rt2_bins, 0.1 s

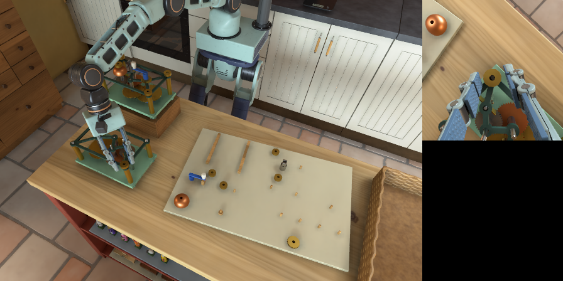R 764 -19 963, 19 28 -94, 85 -53 1, 38. Base. Camera 1120 446 1703, -58 -26 -77, -43 90 1

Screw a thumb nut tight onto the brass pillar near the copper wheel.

0 128 128 128 129 129 127 226 128 128 128
